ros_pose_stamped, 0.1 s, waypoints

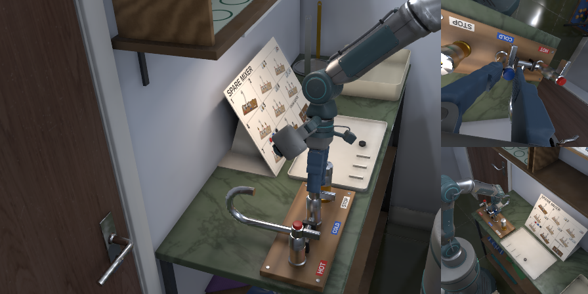R 346 301 142, -16 23 -96, -48 83 28, 24. Base. Camera -363 1015 924, 70 -45 -55, -58 -81 -8
pose: {position: {x: 0.3458, y: 0.3012, z: 0.1422}, orientation: {x: 0.259, y: -0.956, z: -0.131, w: 0.046}}
gripper: {position: 0.0238}
base: {forward: 0.0000, left: 0.0000, turn_left: 0.000}

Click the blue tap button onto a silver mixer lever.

pose: {position: {x: 0.3464, y: 0.3009, z: 0.1422}, orientation: {x: 0.259, y: -0.956, z: -0.132, w: 0.045}}
gripper: {position: 0.0278}
base: {forward: 0.0004, left: -0.0004, turn_left: 0.001}
